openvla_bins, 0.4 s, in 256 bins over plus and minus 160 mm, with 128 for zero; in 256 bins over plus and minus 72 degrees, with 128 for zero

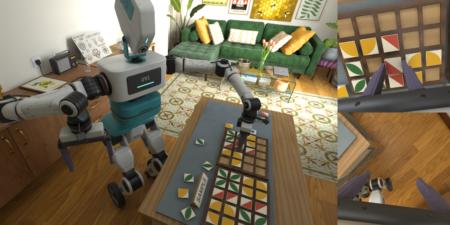R -283 188 735, -2 82 57, -96 14 -23, 128. L 393 175 1098, -3 82 56, -38 52 -77, 44. Base. Camera 818, 2 -82 -57

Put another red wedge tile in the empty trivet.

128 128 128 128 128 128 255 128 139 135 128 128 128 81 128 128 128
